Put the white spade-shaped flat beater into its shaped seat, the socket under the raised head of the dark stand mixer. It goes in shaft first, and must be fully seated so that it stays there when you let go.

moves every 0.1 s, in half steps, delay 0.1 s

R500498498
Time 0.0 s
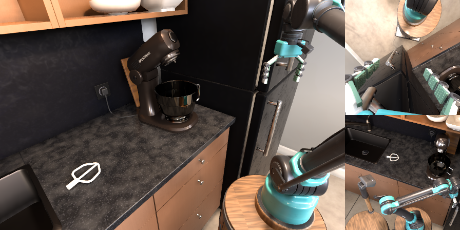C531 R606575427500600500400500497116

R486500493500498500500
R467502485500494500500
R443504477502486500500
R420506468502480500500
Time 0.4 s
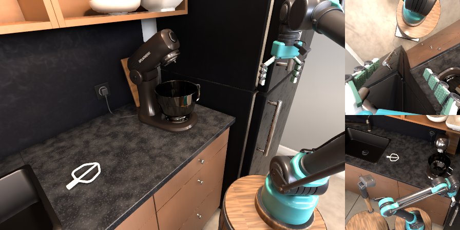C531 R601576425500600500400500493116

R408508462502474502500
R404510460502470502500
R402510458500468502500
R402512458500466504500
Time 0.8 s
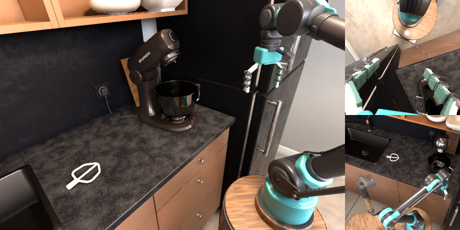C531 R581578417501600502404502473116

R404512458500464506500
R406512460500464506500
R408512464502464504500
R412514464502462504500
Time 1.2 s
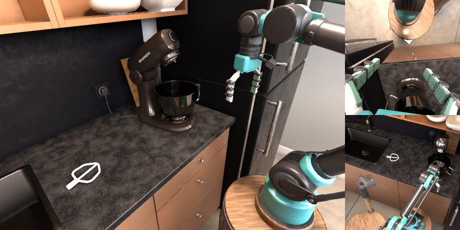C531 R557581408499600504416502445116

R416512466500462504500
R416512468498462504493
R419512470498464504500
R421512472500464506488
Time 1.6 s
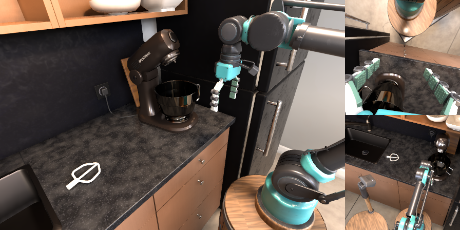C531 R541584401497600504433501426116

R421510472500462506500
R421510472500462504481
R421510474500464504500
R423510476500464504487
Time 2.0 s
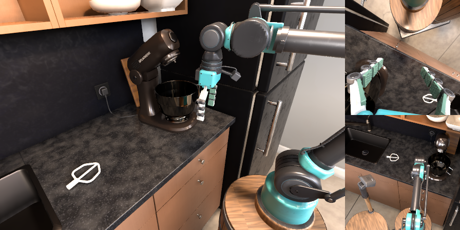C531 R524587395494600504456501410098

R423510476500462504500
R423510476498462504491
R423510478498464504500
R423508478500464504491
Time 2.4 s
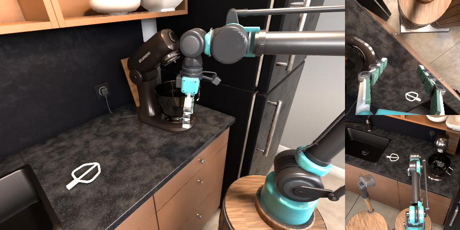C531 R505590389491600502486500401083

R423508478500464504500
R423510478498464504491
R423508478498464504500
R423508478498464504491
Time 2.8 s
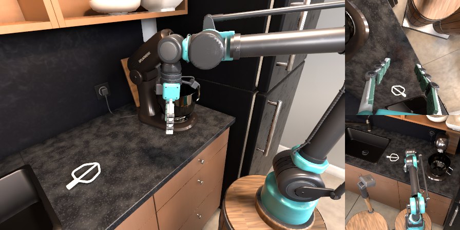C531 R487592385489599499514500401069

R421508480498464504500
R419508480500464504492
R417510478500464502500
R415510478498464502493
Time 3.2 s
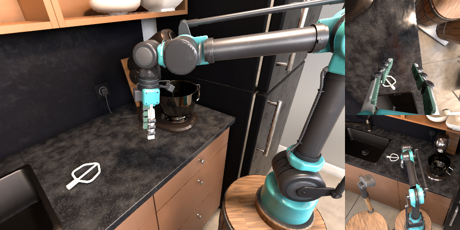C531 R469595380489599495541500409056

R413510478498464504500
R411510478498464504496
R407512476498464504500
R403514476498464502500
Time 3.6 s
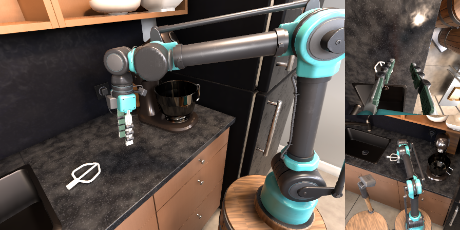C531 R451597376489599491562500422046

R401514477498466502500
R401514477498468504500
R403516478498470504500
R403520478498474502500
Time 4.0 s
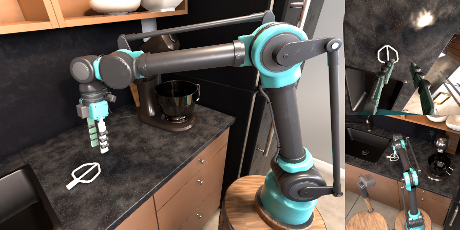C531 R425602370491599487582500443046

R407524478498480502500
R417528480498486502500
R437528483
R459524488500498502500
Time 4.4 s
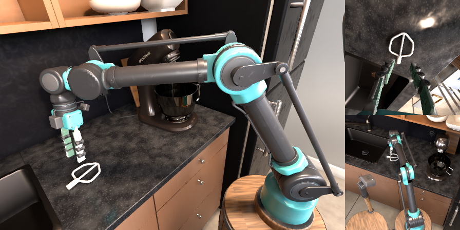C531 R407609366493599485588499453046

R478518491
R492512494
R498506496
hold
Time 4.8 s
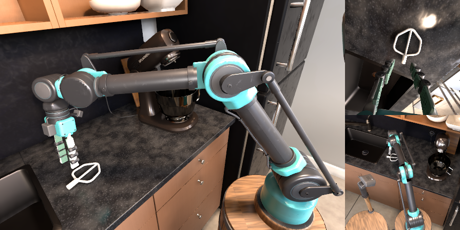C531 R403612365492599485588500453046

R502498500
hold
hold
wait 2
R504494498
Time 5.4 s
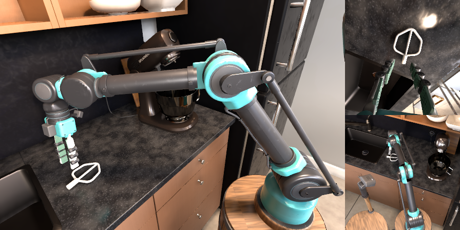C531 R403612365492599485588500453046

hold
hold
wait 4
R504516490
R503536482500498500500
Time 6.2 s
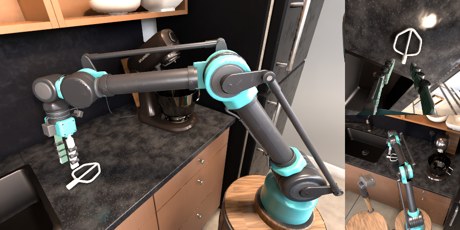C531 R403612365492599485588500453046

R501552478
R501562478500498500500
R499556484
R500542490
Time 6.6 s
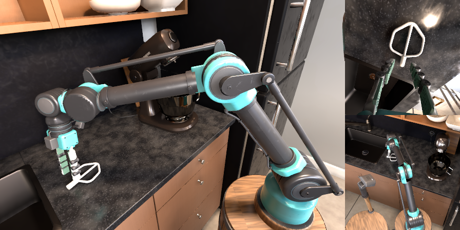C531 R403624361492599485589500454046

R500530492
R500520494
R502508498
hold
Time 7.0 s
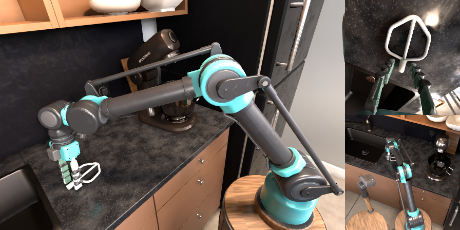C531 R403632359492599485589500454046

R502498500500500500490
R502498498500500500460
R502498498500500500490
R500498498500500500460
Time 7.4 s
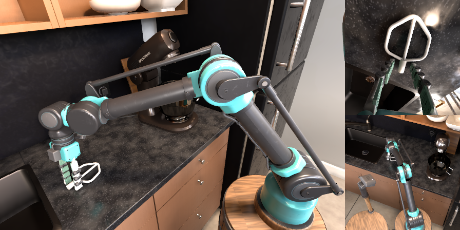C531 R403632359492599485589500454046

R502498500500500500460
R502500500500500500464
hold
hold
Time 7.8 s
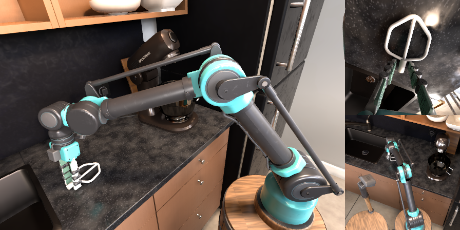C531 R403632359492599485589500454027

hold
hold
hold
hold
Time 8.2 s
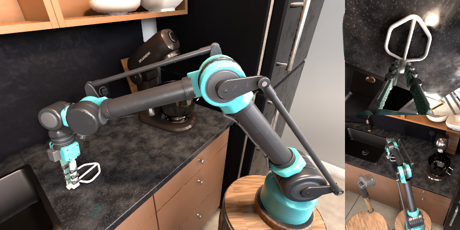C531 R403632359492599485589500454017

hold
hold
R506476502
R514454505498502502500
R531432515494510504500
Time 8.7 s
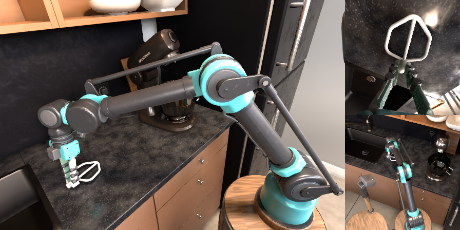C531 R404629359492598485589500454017

R547420522490518506500
R559418529488526509500
R566424535486530509500
R568430535486530511500
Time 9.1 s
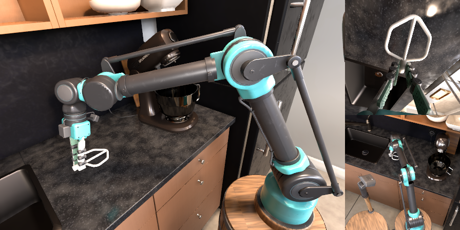C531 R416611366482596478579500438017

R566438533486530511500
R564444533488532511500
R562448533489532513500
R559452531491530514500
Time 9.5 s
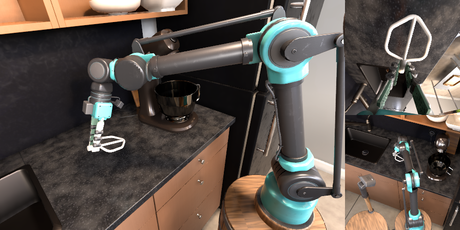C531 R428600373470592474564500423017

R559454531491532514500
R559456529491532514500
R557458529493532514500
R557460531495532516500
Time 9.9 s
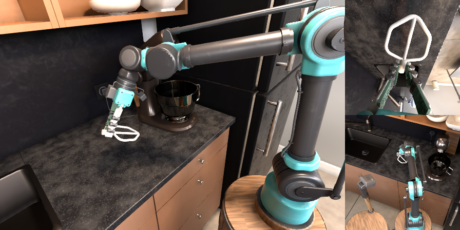C531 R443589381451585478540499408017

R557462531495532516500
R558462533495532516500
R556462533497530518500
R558462535499532518500
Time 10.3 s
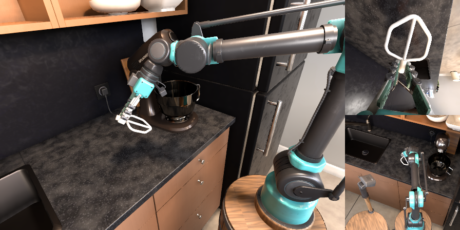C531 R454582387438578487520499402017

R560462535499532518500
R560464535499532518500
R560464537501532518500
R562464541503532516500
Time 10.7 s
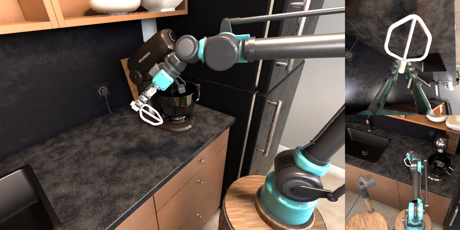C531 R467575395427568503496499400017

R562464543503532516500
R564462547505532518500
R570460549507532518500
R575460555507532518500
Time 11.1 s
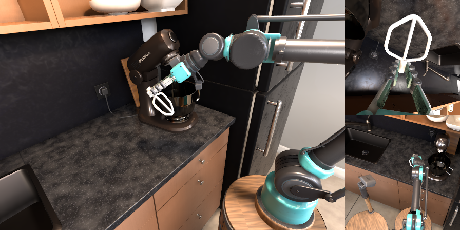C531 R483566407421556525469500405017

R575460559507532516500
R571464559507528514500
R563470557506522510500
R544480548504514506500
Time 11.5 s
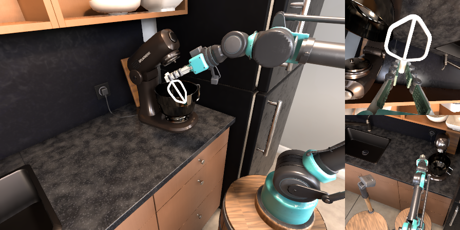C531 R499558420422546543451499413017

R528488535502508504500
R515494523
R509496516
hold
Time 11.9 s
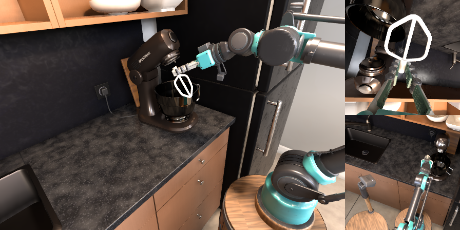C531 R503557425423544546448499415017

hold
hold
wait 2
R496500498
hold
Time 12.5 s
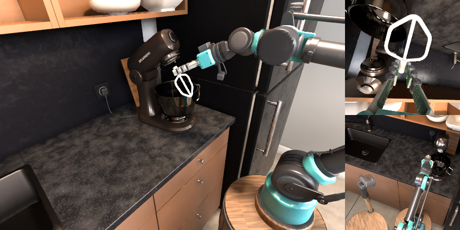C531 R503557426423544546448499415017

hold
hold
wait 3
R507496520
R514496543
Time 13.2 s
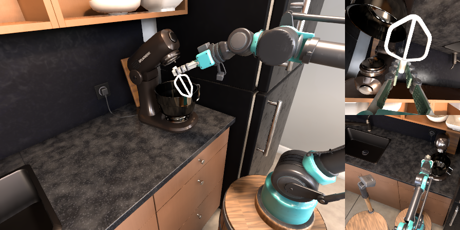C531 R503557428423544546448499415017

R519496569500502498500
R524498587
R520506595
R514512593
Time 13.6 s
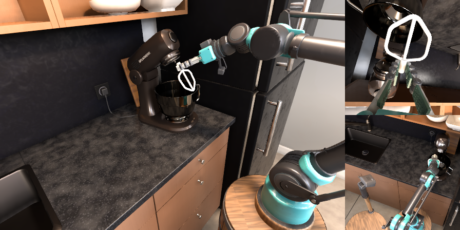C531 R507557443424545546448499415017

R503518576
R494522554
R489522533
R489518517
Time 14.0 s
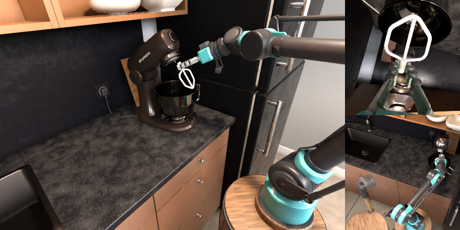C531 R507563459424545547447499415017

R492514506
R496508502
R496500500
R496494500
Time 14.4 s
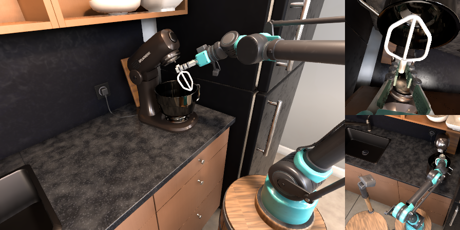C531 R506565460424545547447499415017

R496490502
R496488502
R496488502
R496488502
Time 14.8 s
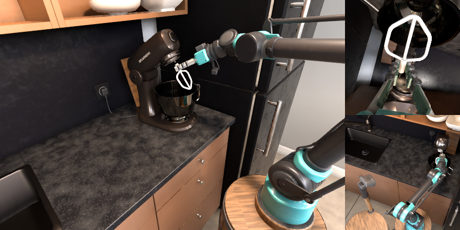C531 R505563461424545547447500415017

R496488502
R494488500
R492486502502500502500
R492486502
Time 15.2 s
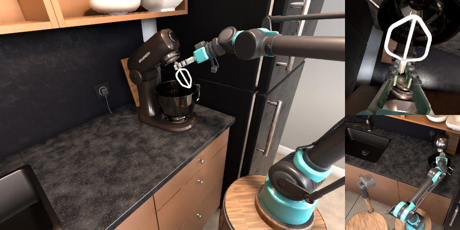C531 R504562462424546547447500415017

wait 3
R496492500
R498498498
R500500496
R500502496
hold
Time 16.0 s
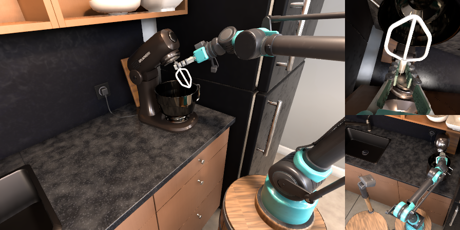C531 R504562462424545547447500415017

hold
hold
R500504496500498500525
hold
hold
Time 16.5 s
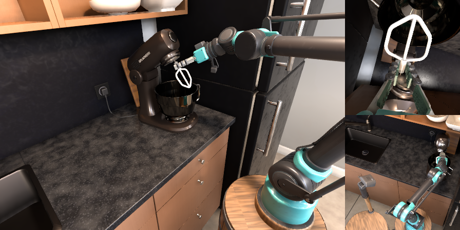C531 R504562462424545547447500415017

hold
hold
hold
hold
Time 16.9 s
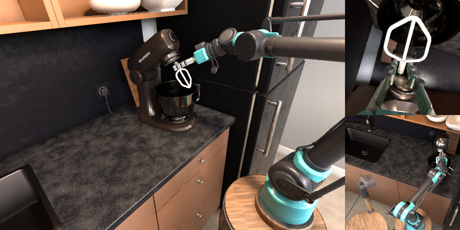C531 R504563461424545547448500415033

hold
R508494496
R519486487
R533478478
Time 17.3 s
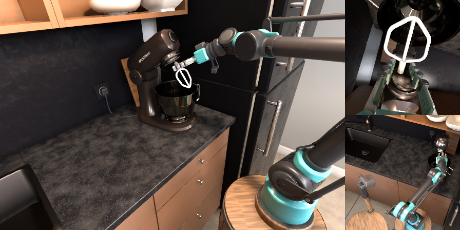C531 R506562461424545547448500415042

R545472472
R551468470
R551468468
R543474472
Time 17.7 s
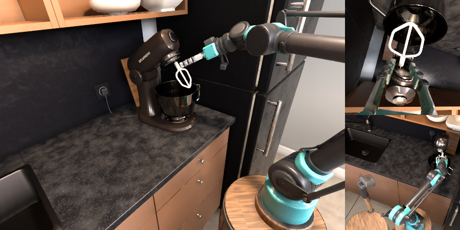C531 R514557455424545546448500415042

R531480479
R517488487
R506494496
hold
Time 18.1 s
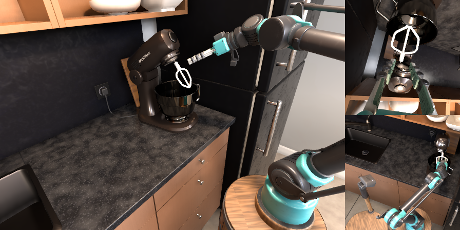C531 R522552451424545547448500415042

hold
hold
R500498498
hold
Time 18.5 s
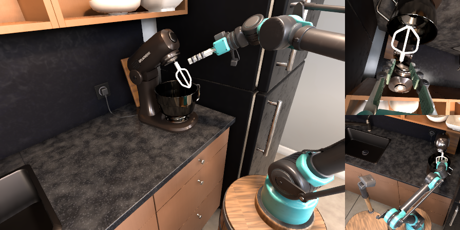C531 R522552451424545547448500415042

hold
hold
hold
hold
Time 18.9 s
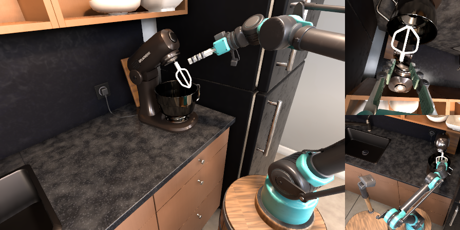C531 R522552451424545547448500415042

done
